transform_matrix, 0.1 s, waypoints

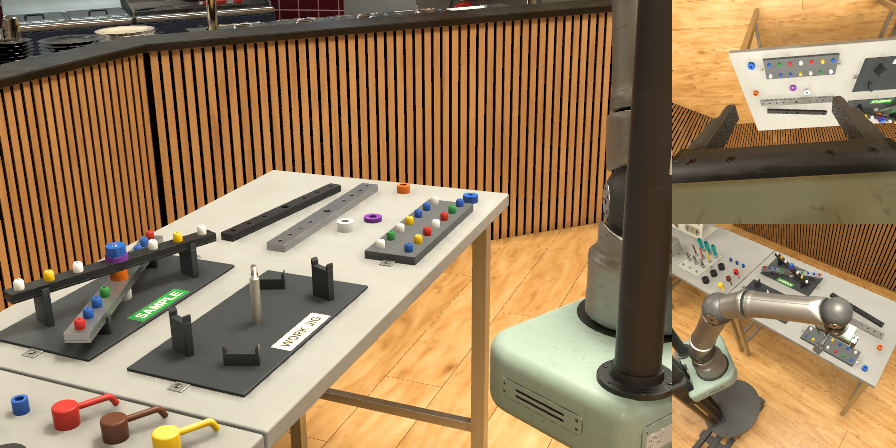R 478 -329 1281, 30 16 -94, -48 88 0, 110. Base. Camera -646 965 1422, 78 -54 -33, -58 -81 -4
matrix: -0.823 -0.480 0.302 0.478 -0.451 0.877 0.164 -0.329 -0.344 -0.001 -0.939 1.281; gripper: 0.110
base: 0.000 0.000 0.000

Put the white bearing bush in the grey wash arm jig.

matrix: -0.826 -0.479 0.296 0.478 -0.450 0.878 0.163 -0.329 -0.338 0.001 -0.941 1.240
